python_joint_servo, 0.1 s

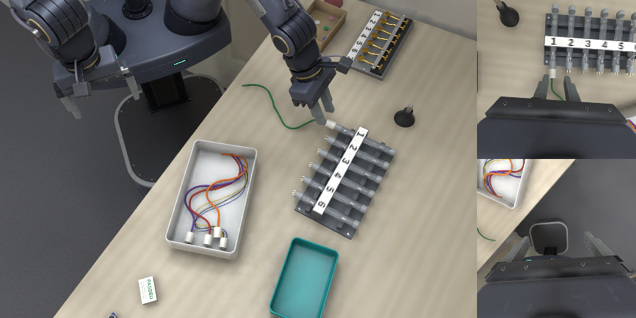R joints -14 19 12 94 -22 78 32, 427 -127 215, 0 0 -100, 0 -100 0, 110. L joints -38 44 -62 101 17 27 14, 539 318 75, 34 24 -91, 59 -80 1, 30. Torso joints 445. Camera 1018 -17 899, -47 12 -87, 35 94 -6
right.servo_j([-0.237, 0.327, 0.205, 1.636, -0.390, 1.356, 0.553])
right.gripper.move(0.110)
left.servo_j([-0.665, 0.771, -1.082, 1.766, 0.302, 0.464, 0.238])
left.gripper.move(0.030)
torso.move(0.445)

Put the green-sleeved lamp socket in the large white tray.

left.servo_j([-0.602, 0.818, -1.044, 1.770, 0.325, 0.407, 0.245])
